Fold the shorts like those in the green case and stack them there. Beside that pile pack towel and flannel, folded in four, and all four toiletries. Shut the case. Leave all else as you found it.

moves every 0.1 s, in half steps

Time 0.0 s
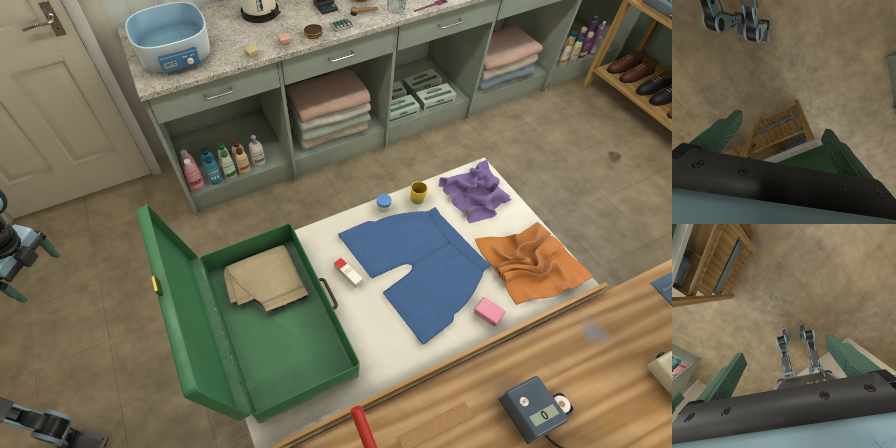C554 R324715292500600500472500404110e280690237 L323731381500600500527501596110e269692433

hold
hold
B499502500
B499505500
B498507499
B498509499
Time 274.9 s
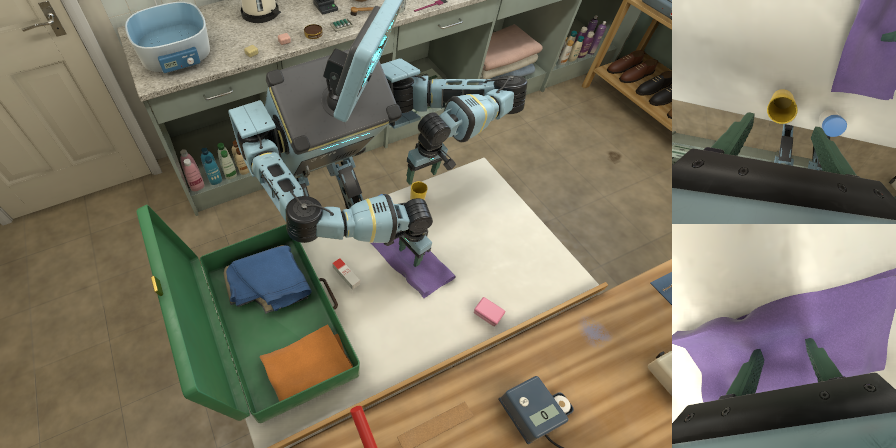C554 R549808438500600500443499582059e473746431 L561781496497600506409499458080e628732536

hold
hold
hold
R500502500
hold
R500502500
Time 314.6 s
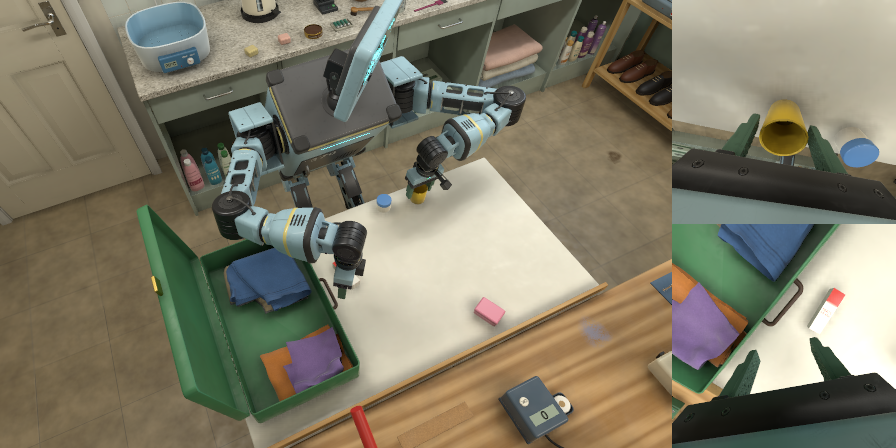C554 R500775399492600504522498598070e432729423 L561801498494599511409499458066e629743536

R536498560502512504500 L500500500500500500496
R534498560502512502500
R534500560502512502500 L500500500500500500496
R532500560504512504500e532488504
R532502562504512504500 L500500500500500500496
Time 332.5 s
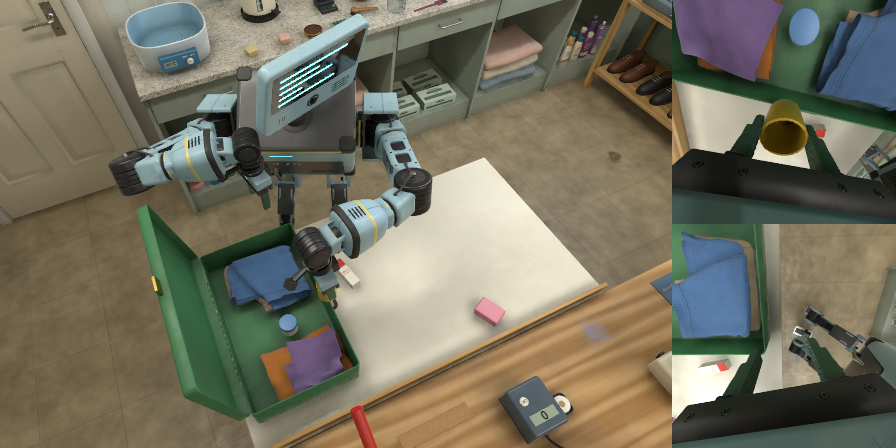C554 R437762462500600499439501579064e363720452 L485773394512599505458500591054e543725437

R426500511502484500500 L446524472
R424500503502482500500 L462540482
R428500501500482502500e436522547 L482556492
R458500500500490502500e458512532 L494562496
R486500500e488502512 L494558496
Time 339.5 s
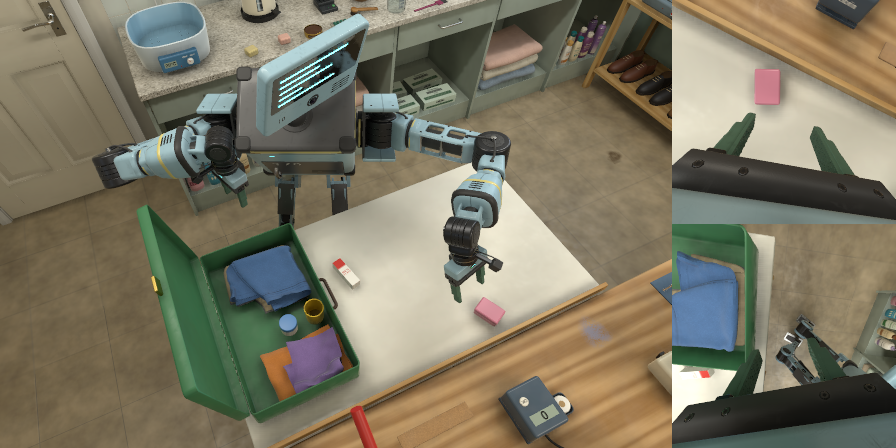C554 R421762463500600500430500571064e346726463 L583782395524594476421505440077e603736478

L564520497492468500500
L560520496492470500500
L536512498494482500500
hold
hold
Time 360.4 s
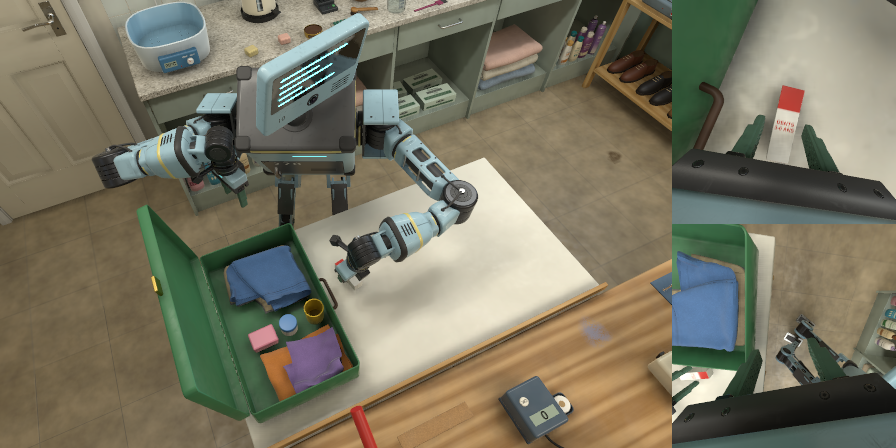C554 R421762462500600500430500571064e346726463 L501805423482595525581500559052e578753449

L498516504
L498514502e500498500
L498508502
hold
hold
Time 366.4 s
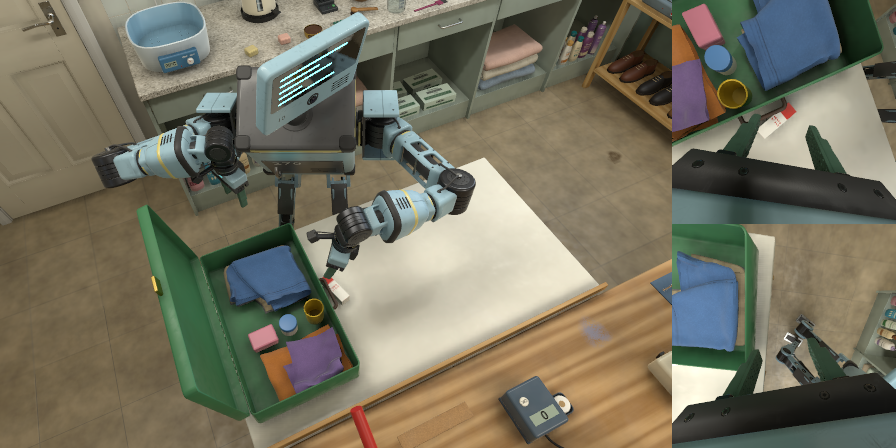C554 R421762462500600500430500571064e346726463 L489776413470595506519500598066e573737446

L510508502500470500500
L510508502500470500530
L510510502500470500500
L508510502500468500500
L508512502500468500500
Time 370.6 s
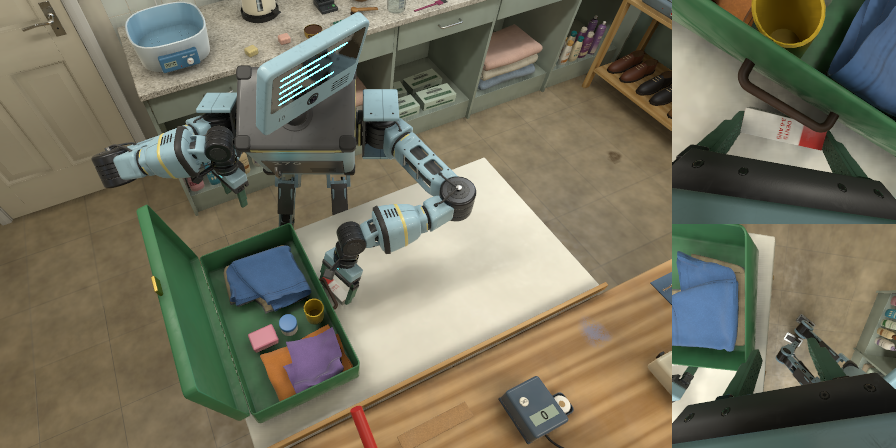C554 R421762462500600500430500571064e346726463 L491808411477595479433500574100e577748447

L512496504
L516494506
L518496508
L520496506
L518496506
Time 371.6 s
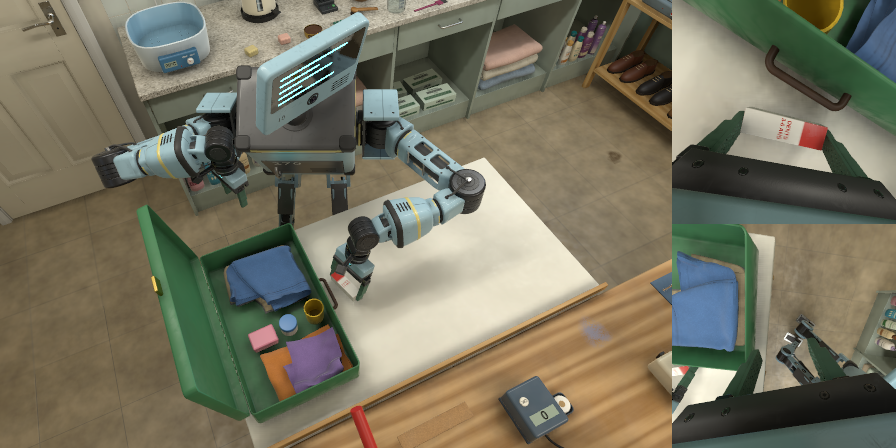C554 R421762462500600500430500571064e346726463 L499804412477595479433500574100e584746453

L510474484
L508472482
L508472482e500484500
L504482490e500488500
Le500496500
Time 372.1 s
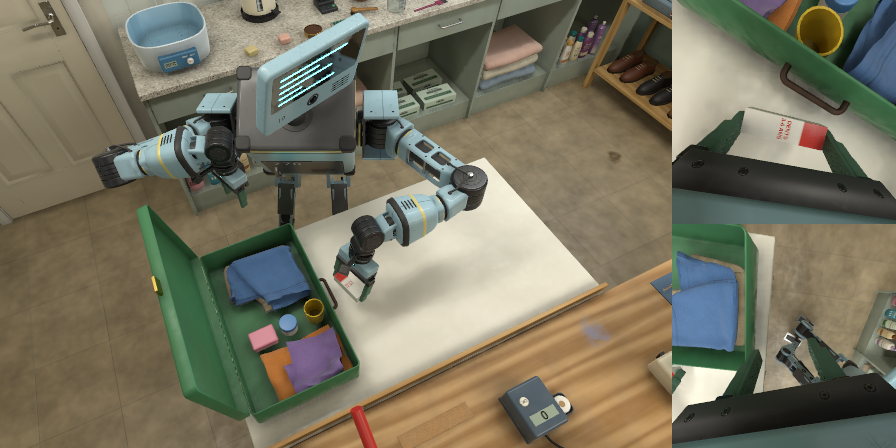C554 R421762463500600500430500571064e346726463 L501797408477595479433500574100e584742453

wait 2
L500500500
hold
L502498496
L504492490
L506488486
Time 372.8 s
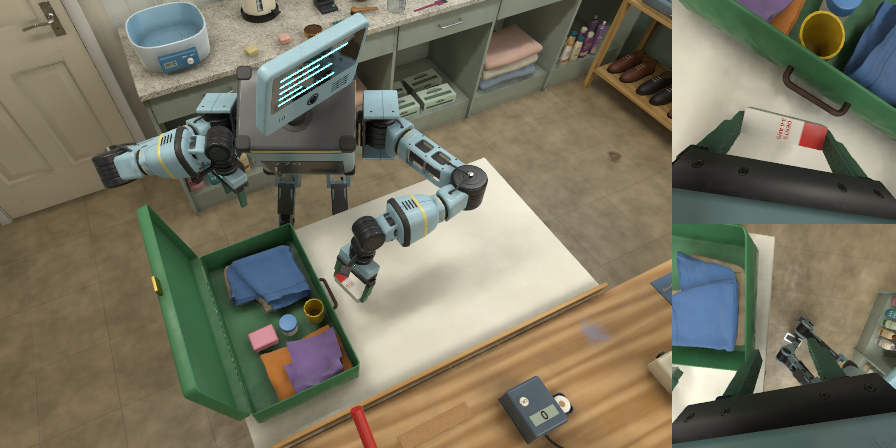C554 R421762462500600500430500571064e346726463 L502796406477595479433500574100e584742453

L508488484500502500500
L508486482
L508484480500502500500
L508484478
L510484478500504500500
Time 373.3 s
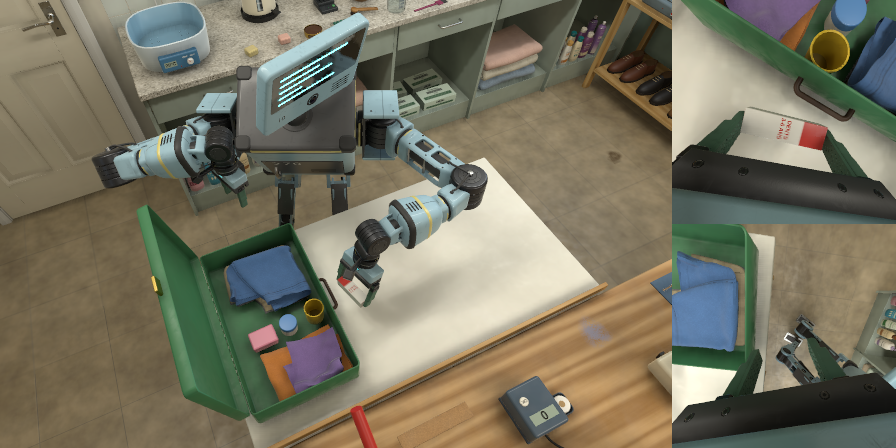C554 R421762462500600500430500571064e346726463 L504793401477595480434500575100e583741453

L510482476
L510482472498502500500
L510480472498502500500
L510480470500502500500
L508480466500502500500e488484492
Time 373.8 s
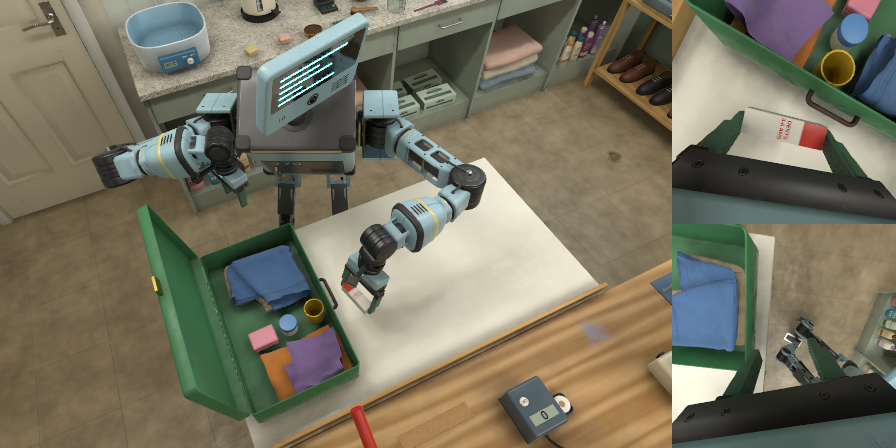C554 R421762463500600500430500571064e346726463 L506787394476595480436500577100e582740451

L506482466500504500500e486488490
L506480464e486494490
L504480464500502500500e482492488
L500482462500502500500
L496486462500504500500
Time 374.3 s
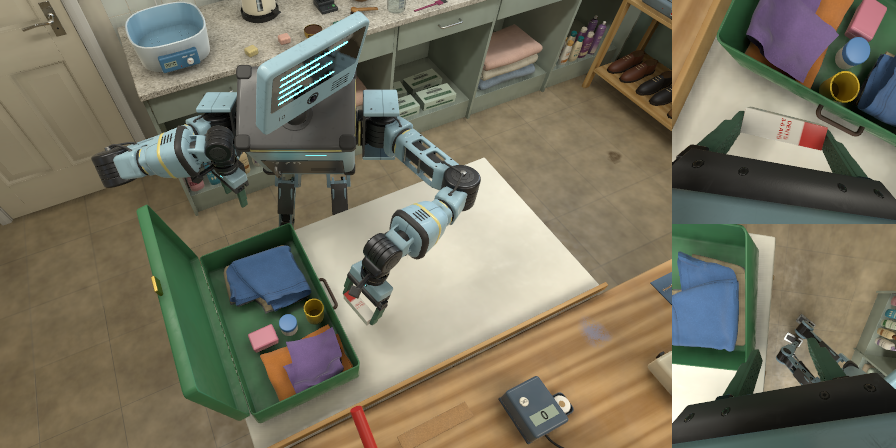C554 R421762462500600500430500571064e346725463 L507782383476595481439500579100e577737448

L492488464
L488486464498502500500
L482490464498504500500
L476494466
L472496468500502500500
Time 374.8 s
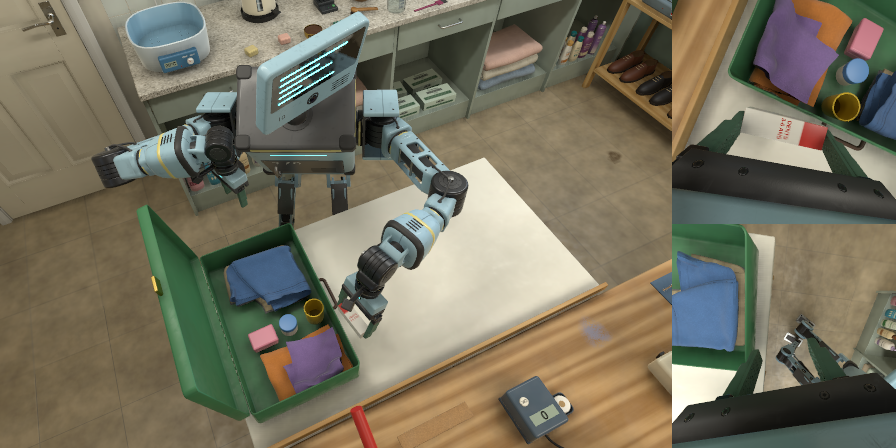C554 R421762462500600500430500571064e346726463 L503780373475595482441500581100e568736443

L470498470500502500500
L468500472498504500500
L466502474
L464502478500502500500
L462502480500502500500
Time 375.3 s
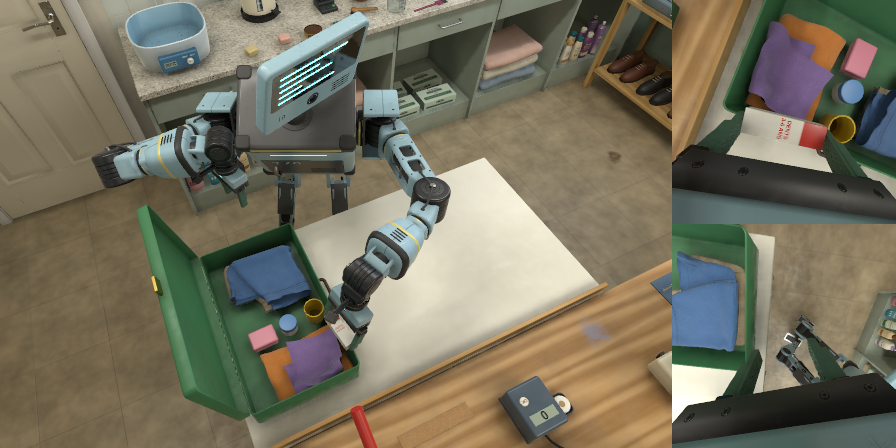C554 R421762462500600500430500571064e346726463 L494780367475595483443500582100e556736438

L464506480500504500500
L466508482
L468512486498502500500
L472514488498502500500
L476518488500502500500
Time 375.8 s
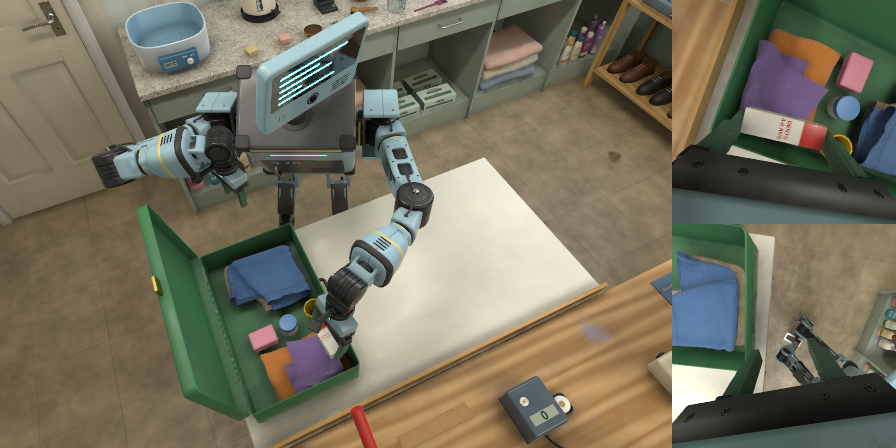C554 R421762463500600500430500571064e346726463 L485783362474595483446500584100e545738435

L480520490500502500500
L484522492500502500500
L486524494500504500500
L488524496
L490524496
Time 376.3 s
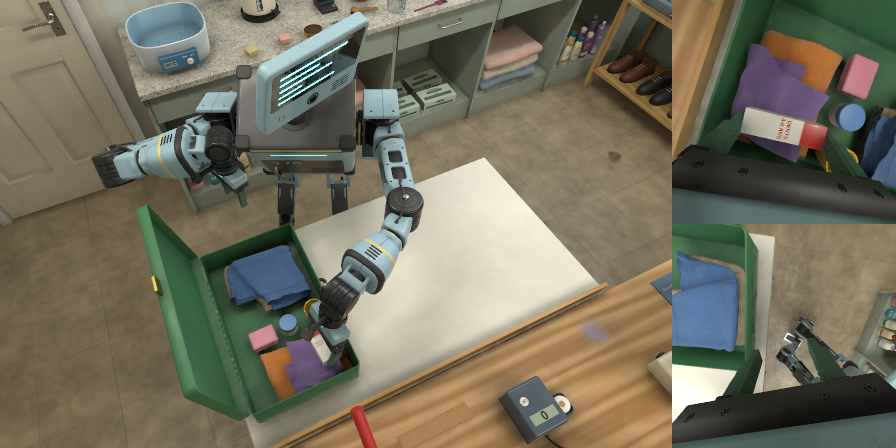C554 R421762462500600500429500571064e346726463 L480789360474595484448500585100e539741433

L492522496
L492520498498502500500
L496514498
hold
L500500500
hold
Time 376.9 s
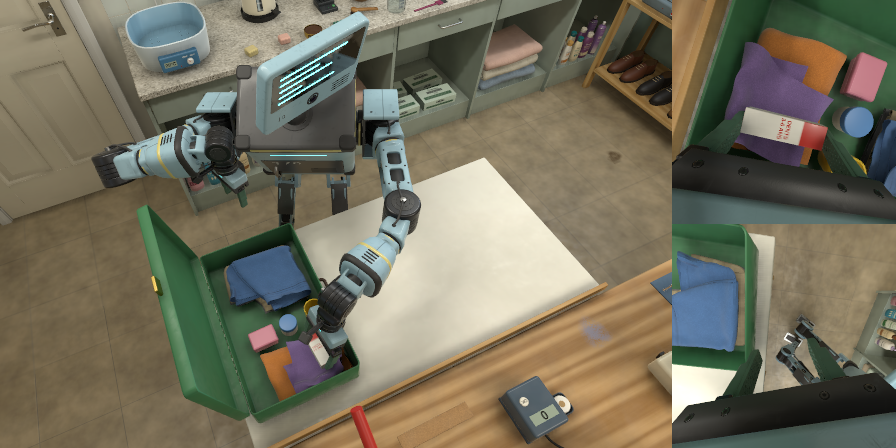C554 R421762462500600500430500571064e346726463 L479793360473595483448501586100e537743433

L500500500
hold
L500500500502500500500
L498500500
L498500498
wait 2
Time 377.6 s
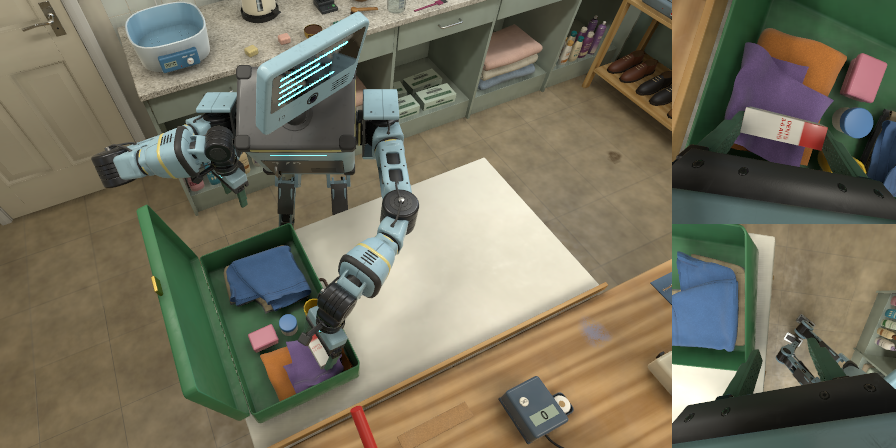C554 R421762462500600500430500571064e346726463 L479793360473595484448500586100e536743433

hold
L500508498
L498516496
L496520496
L498520496
L498518498
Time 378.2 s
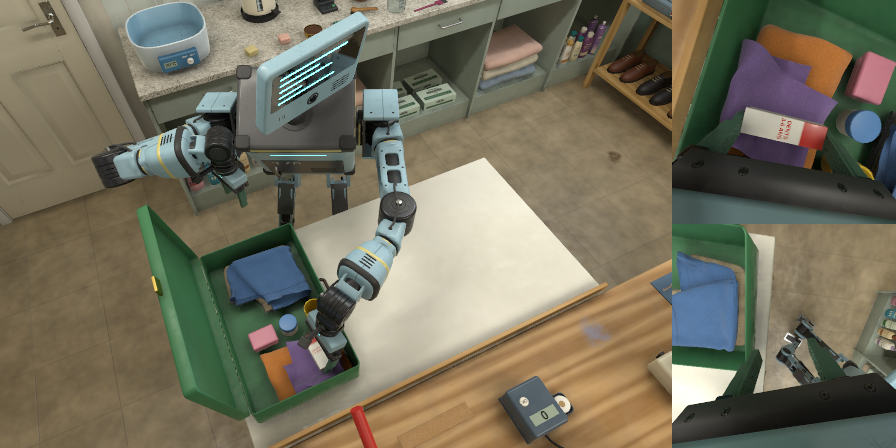C554 R421762462500600500430500571064e346726463 L478797359474595484448500586100e535745433

L498512498
L498510498
L498510498
hold
L500502500
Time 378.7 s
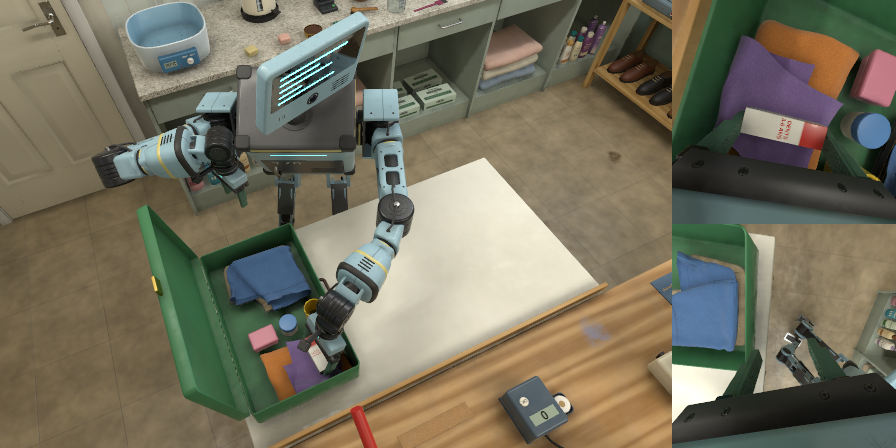C554 R421762462500600500430500571064e346726463 L478800358474595484448500586100e533747433

hold
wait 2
L500502500
L500506500500500500510
hold
hold
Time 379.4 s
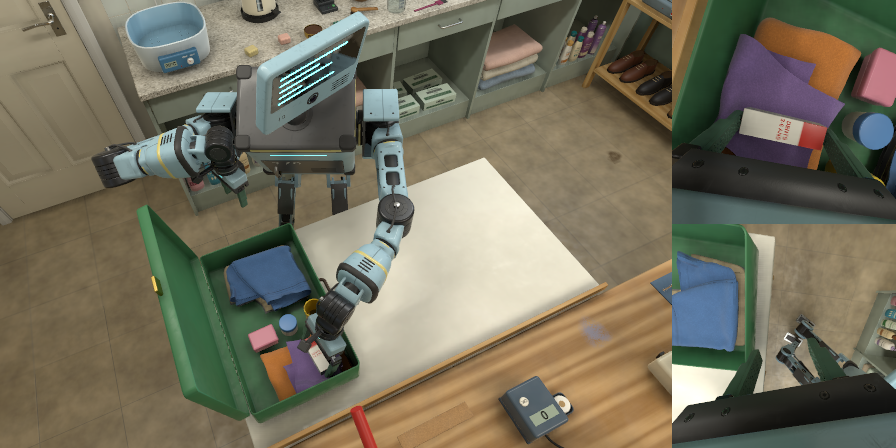C554 R421762463500600500430500571064e346726463 L478801358474595484448500586109e534747433

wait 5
L500498500
L502482502
L504464504
L506456504
L508452504
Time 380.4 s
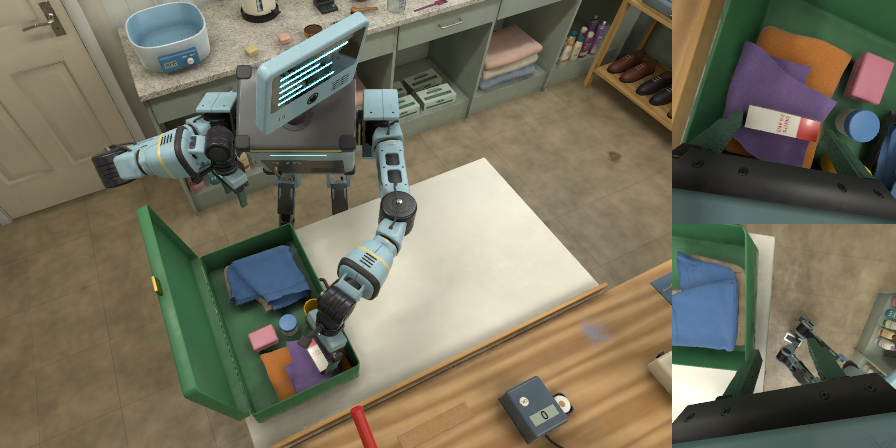C554 R421762462500600500430500571064e346726463 L479796359474595484448500586110e535744433

L508438508
L508422514
L508414518
L510420518
L506452510
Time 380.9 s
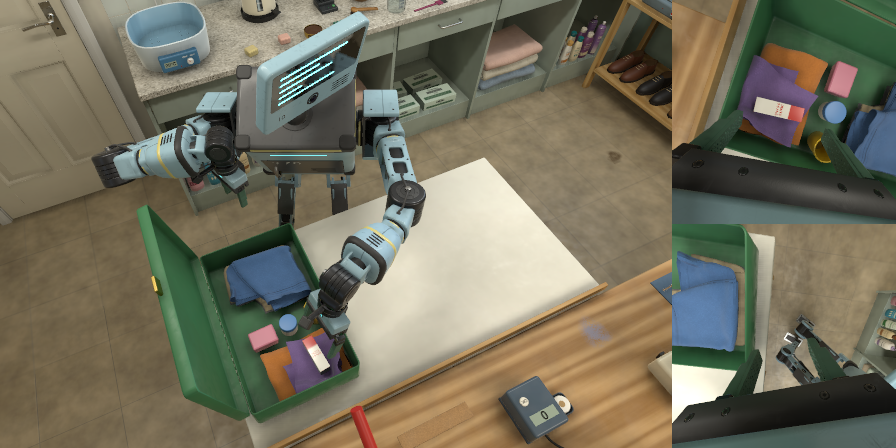C554 R421762463500600500430500571064e346726463 L481775363474595484448500586110e540734434

L502484502
hold
hold
L508480504496490502492
L518460508492480502483
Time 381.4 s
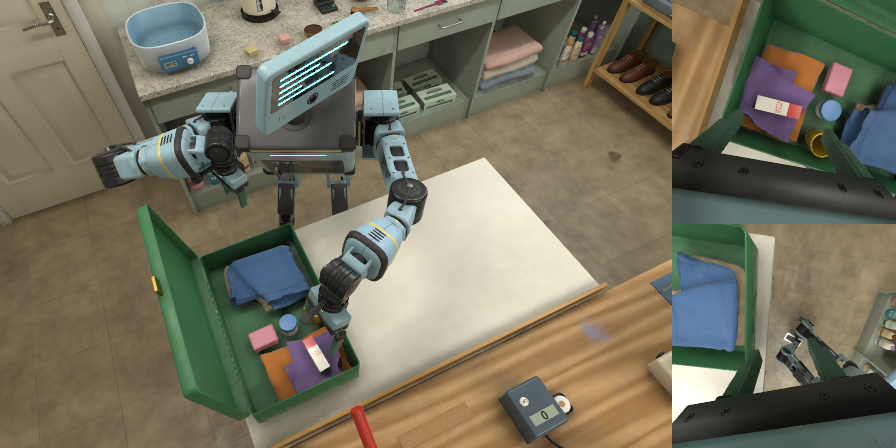C554 R421762462500600500430500571064e346726463 L481772363474595484447500585109e542732435

L522450510490476502500
L520454510490476500491e538466516
L518454508490476500500
L516454508490476502491
L516452508490476502500
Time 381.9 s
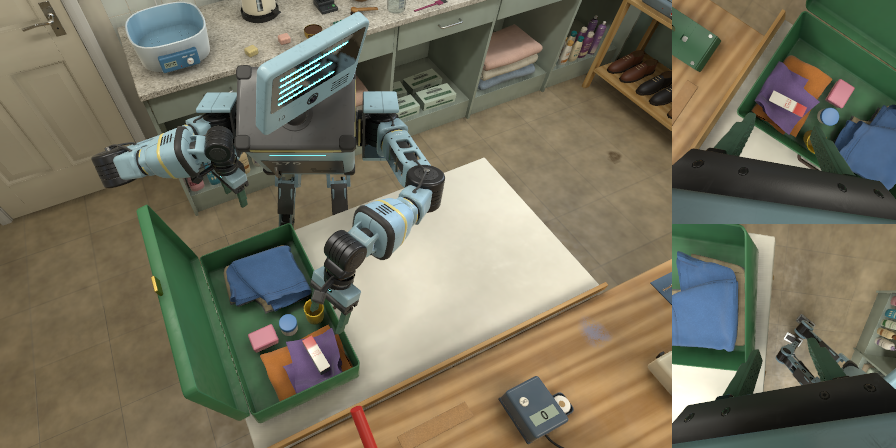C554 R421762463500600500430500571064e346726463 L487759365478592469430507571077e552724439

L514454508490476500492
L512454508490476500500
L510454508490476502491
L510454508490474502500
L510454508490474502491
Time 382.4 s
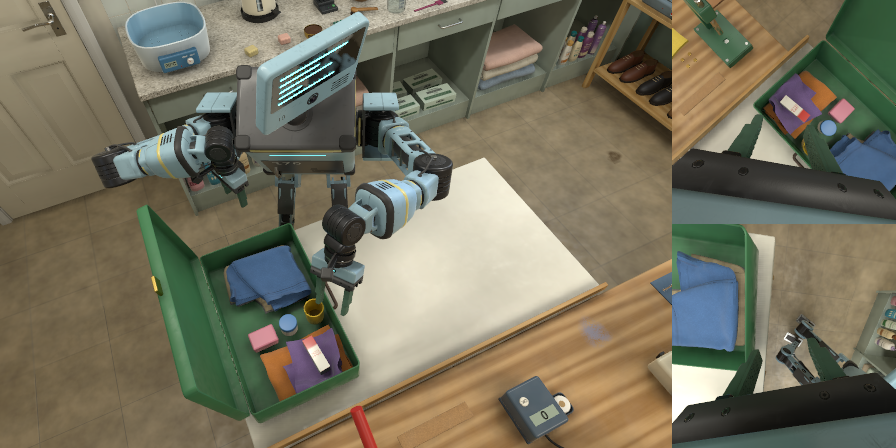C554 R421762462500600500430500571064e346726463 L490747367485588456415512552057e555717442

L508454508492476500500
L506454508492476500496
L502454508490476500500
L502456508490476500500
L502456508490476502500
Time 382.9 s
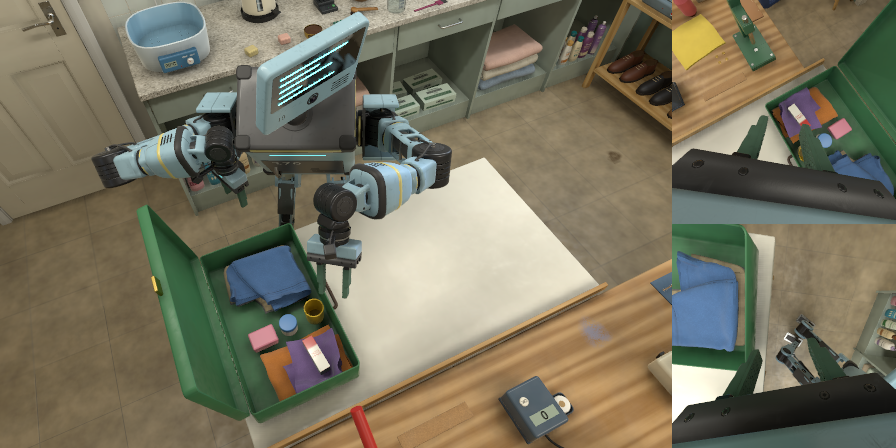C554 R421762463500600500430500571064e346726463 L492733370498583445405515527044e553709445

L500454508490476502500
L498454508490476500500
L498454508490476500500
L496456508490476502500
L496456508490476502500
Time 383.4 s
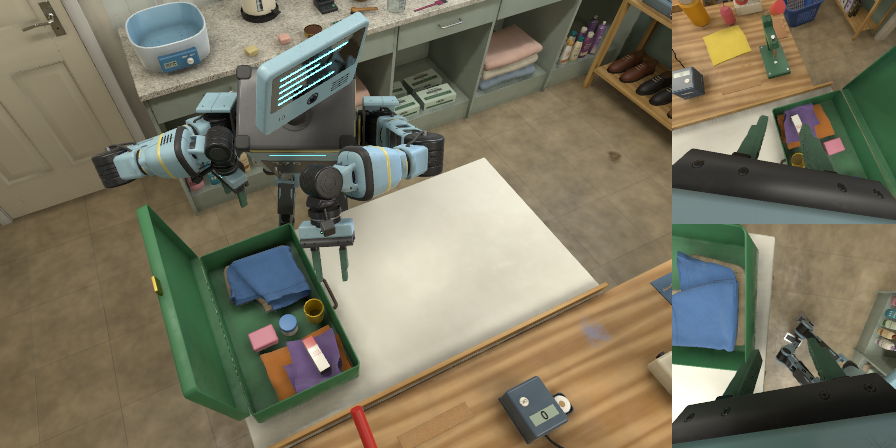C554 R421762463500600500430500571064e346726463 L492721372510578438401515503044e548702447

L494456508490476500500
L492456508490474500500e462470514
L490456508490474502500e458470514
L488456508490476502500
L488456508490476500500
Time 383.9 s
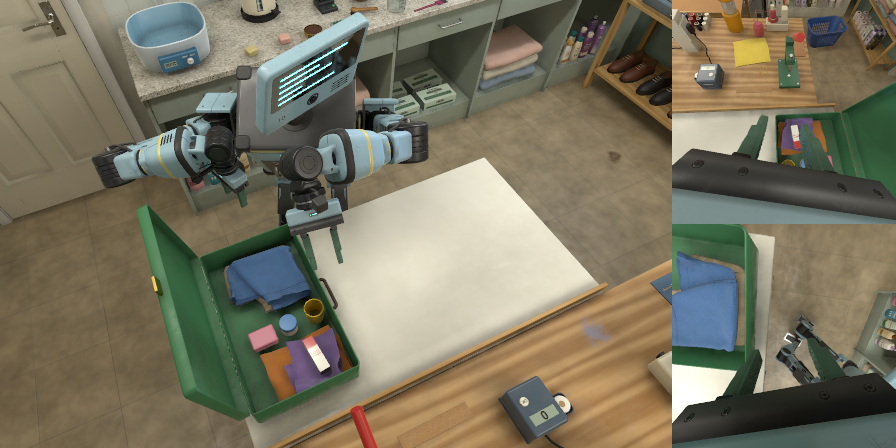C554 R421762463500600500430500571064e346726463 L489708374524572435403513479044e538695450

L486458508490476500500
L484458510490476500500
L484460508492478500500
L490474504494486500500
hold
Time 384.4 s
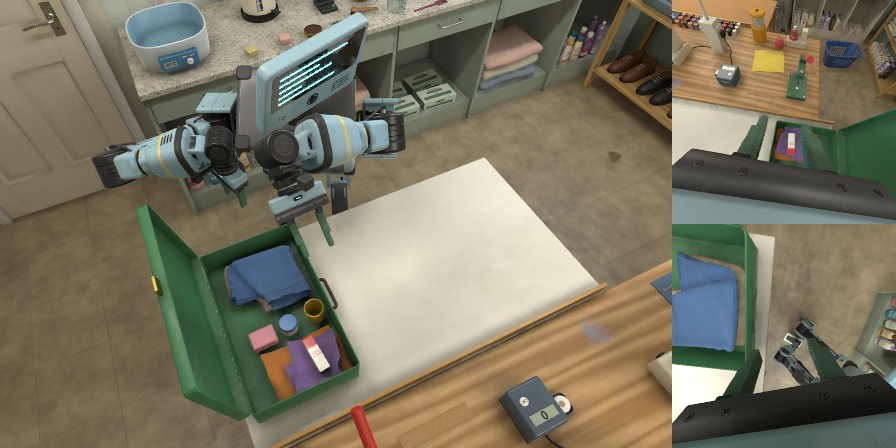C554 R421762463500600500430500571064e346726463 L486698376537567435409510459044e525691453

hold
hold
hold
B500498500
B500495500
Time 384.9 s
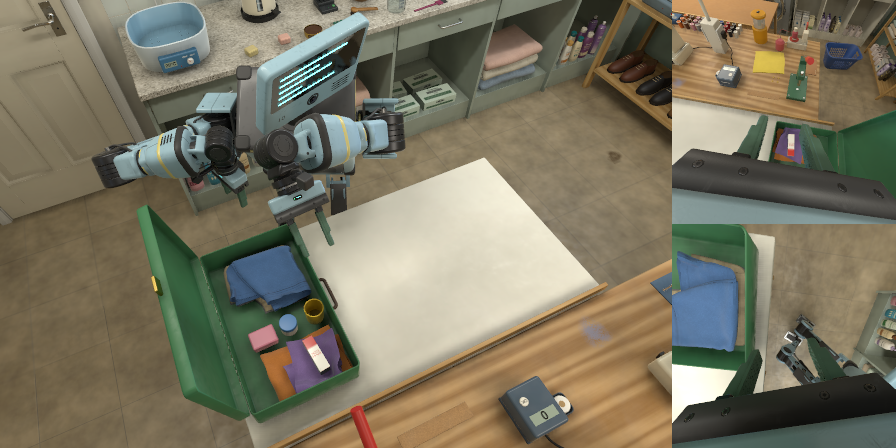C554 R421762463500600500430500571064e346726463 L486698376537566435409510459044e524691453

B500491500
B501488500
B501485500
B501481500
B501478501
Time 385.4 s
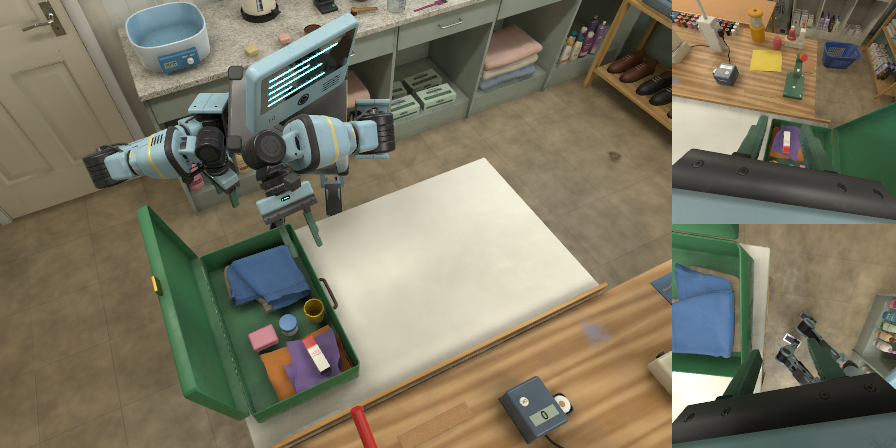C554 R414762462500600500430500571064e339726463 L479698376537566435409510459044e517691453

B501475501
B501473500
B502471500
B502468501
B502466501
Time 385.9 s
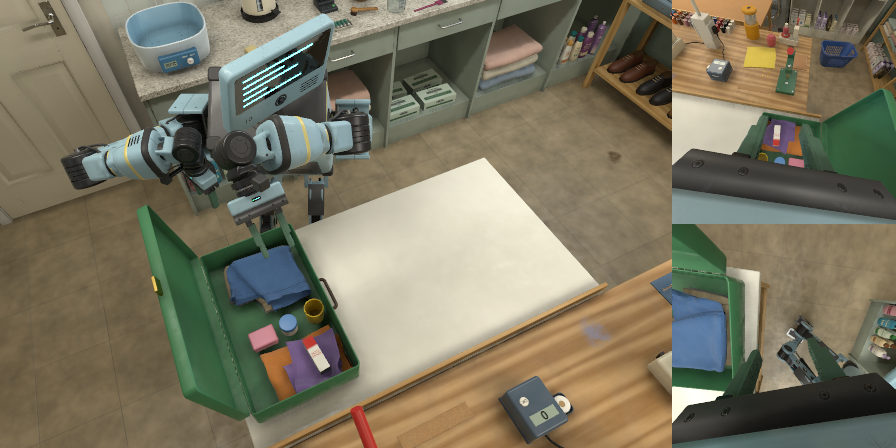C554 R398762462500600500429500571064e324726462 L464698376537566435409510459044e502691453

B502464501
B502463500
B502462500
B502462501
B502462501
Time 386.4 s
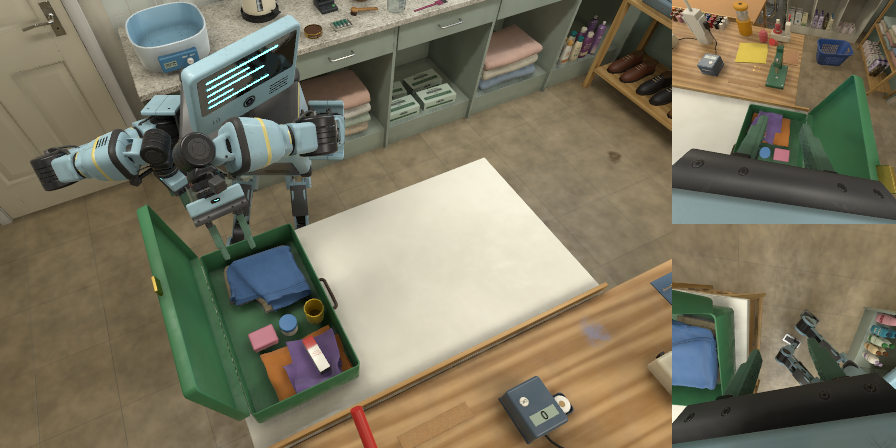C554 R378762461500600500429500571064e303726461 L444698375537566435410510459044e482691453

B501462501
B501461500
B502462500
B502463501
B502464501
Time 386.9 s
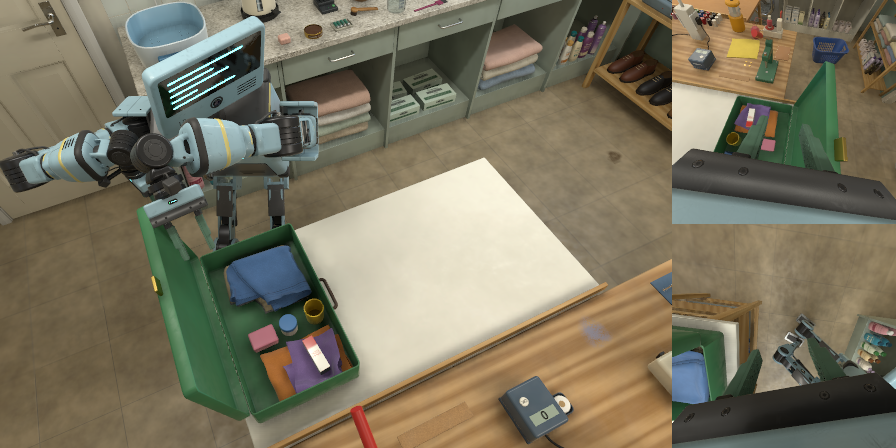C554 R357762461500600500429500570064e283726460 L423698375537566435410510458044e462691452

B502466501
B502468500
B501470500
B501472500
B501475501
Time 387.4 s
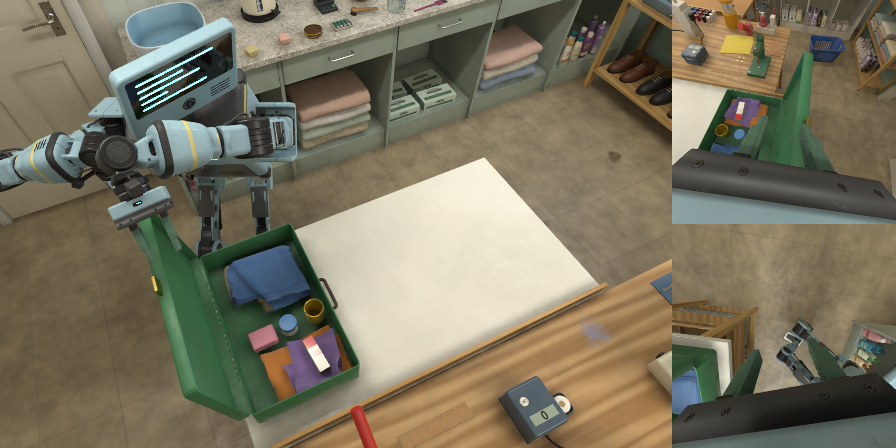C554 R342762460500600500429500570064e266726460 L408698374537566435410510458044e444691452

B501478501
B501481500
B501484500
B501487500
B501490500
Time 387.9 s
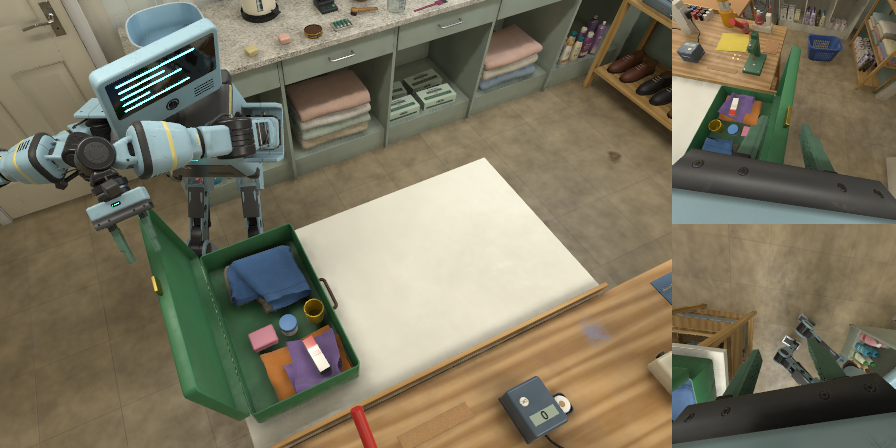C554 R331762460500600500429500570064e256726459 L397698374537566435410510458044e435691452

B500494500
hold
hold
hold
hold
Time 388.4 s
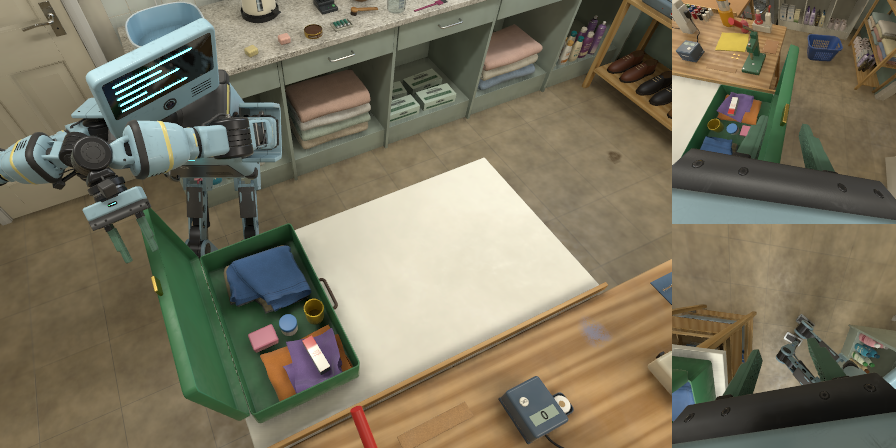C554 R329762460500600500429500570064e254726459 L395698374537566435410510458044e433691452

hold
hold
hold
L506520488500500500493
L510538474500500500488
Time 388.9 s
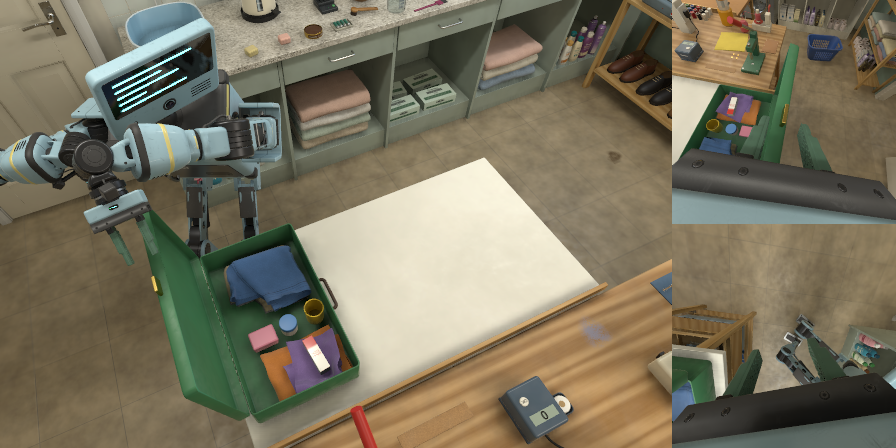C554 R329762460500600500429500570064e254726459 L396701372537566435410510458034e434692451

L514546468
L514544470500500500496
L514536474
L512528478500500500496
L512524480
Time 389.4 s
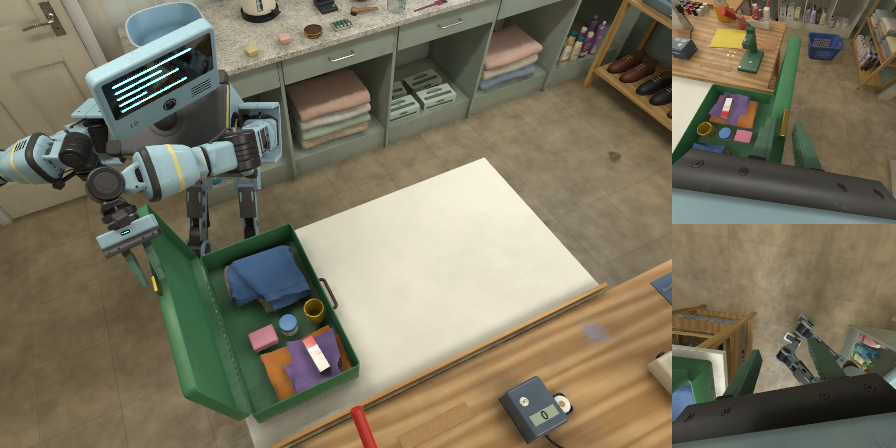C554 R329762460500600500429500570064e254726459 L399711365537566435410510458024e437697447

L512522482
L508514488
hold
hold
L500502500502500502495
